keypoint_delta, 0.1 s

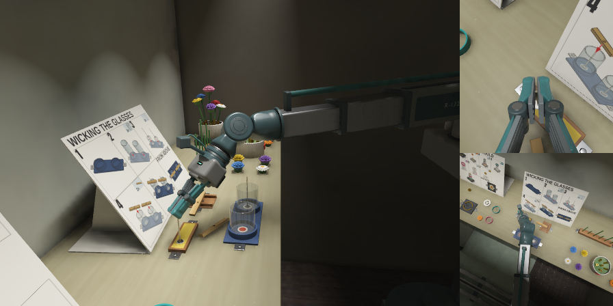R -127 316 574, -60 65 -47, -62 0 78, 2. Base. Camera 408, -1 31 95, 100 4 0

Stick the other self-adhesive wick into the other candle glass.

R500500500497500504503500497 B500500500
